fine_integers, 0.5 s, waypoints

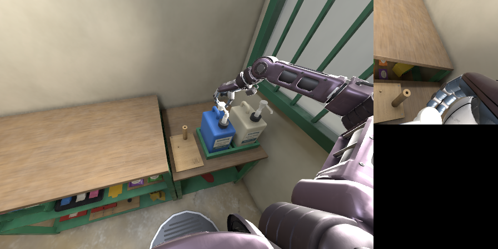R 505 -278 383, 0 0 -100, 72 70 0, 25, tips 13 20 104, 21 58 105, 6 58 105, -9 34 48, -18 34 44. Base. Head -14 49. Camera 126 -22 735, 64 -16 -75, -25 -97 0
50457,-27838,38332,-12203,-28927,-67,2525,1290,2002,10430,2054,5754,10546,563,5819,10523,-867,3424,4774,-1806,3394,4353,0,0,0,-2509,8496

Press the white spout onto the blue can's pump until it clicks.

50044,-31518,37887,-12185,-28898,-10,1038,1444,4161,9755,1899,4603,10226,517,4771,10174,-883,3439,4747,-1772,3396,4352,12,11,1,-2508,8492
